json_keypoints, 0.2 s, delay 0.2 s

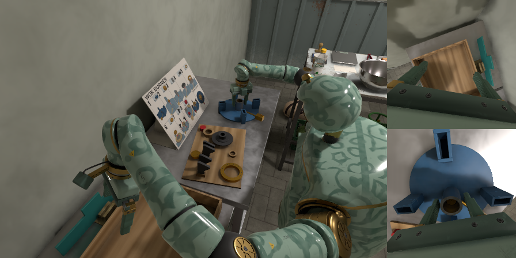R 466 -513 59, 0 0 -100, -81 -58 0, 58. L 551 388 308, 17 29 -94, 84 -54 -2, 110. Base. Camera 246 588 815, 32 -69 -65, -92 -40 -3
{"right": {"points": [466.0, -513.3, 178.5, 497.8, -490.2, 58.7, 434.7, -535.3, 58.4]}, "left": {"points": [531.2, 352.7, 421.1, 606.0, 352.8, 306.9, 496.7, 423.1, 309.4]}, "base": [0.0, 0.0, 0.000]}

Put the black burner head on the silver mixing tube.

{"right": {"points": [465.6, -491.5, 220.0, 497.9, -468.3, 100.3, 434.8, -513.4, 99.6]}, "left": {"points": [531.1, 352.9, 421.2, 605.9, 353.1, 307.0, 496.5, 423.3, 309.4]}, "base": [-0.1, 0.0, 0.000]}
